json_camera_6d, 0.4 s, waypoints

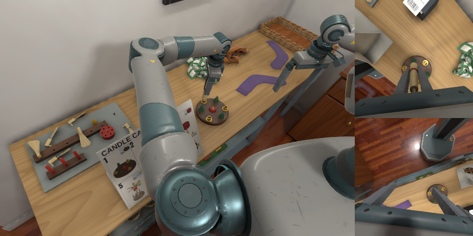R 480 -130 844, -8 59 80, -98 9 -17, 128. L 146 -139 993, -8 59 80, -2 -80 59, 27. Base. Camera 885, 9 -59 -80
{"right": {"position": [0.480, -0.130, 0.844], "rotation": [0.176, 0.800, -0.573, -0.981, 0.093, -0.172], "gripper": 0.128}, "left": {"position": [0.146, -0.139, 0.993], "rotation": [-0.996, -0.037, -0.078, -0.017, -0.804, 0.594], "gripper": 0.027}, "base": [0.000, 0.000, 0.000]}

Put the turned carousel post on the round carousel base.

{"right": {"position": [0.480, -0.130, 0.844], "rotation": [0.176, 0.801, -0.572, -0.981, 0.093, -0.171], "gripper": 0.128}, "left": {"position": [0.214, -0.119, 1.031], "rotation": [-0.996, -0.032, -0.082, -0.023, -0.810, 0.586], "gripper": 0.021}, "base": [0.000, 0.000, 0.000]}
